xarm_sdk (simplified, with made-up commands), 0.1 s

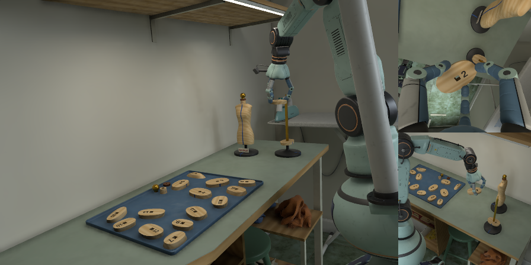R 342 -282 290, 20 -16 -97, -17 -98 12, 57, tips 0 -39 147, 27 15 145, -34 21 147. Base. Camera -169 979 419, 58 -79 -19, -81 -58 -9
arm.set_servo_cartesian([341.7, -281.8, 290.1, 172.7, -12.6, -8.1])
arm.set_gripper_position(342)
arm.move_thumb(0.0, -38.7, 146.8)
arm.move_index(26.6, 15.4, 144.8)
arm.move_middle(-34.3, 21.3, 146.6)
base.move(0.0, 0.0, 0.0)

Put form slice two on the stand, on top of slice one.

arm.set_servo_cartesian([327.2, -328.9, 310.2, 171.7, -12.9, -12.4])
arm.set_gripper_position(252)
arm.move_thumb(0.0, -31.0, 144.9)
arm.move_index(26.4, 15.2, 144.7)
arm.move_middle(-27.7, 12.0, 144.6)
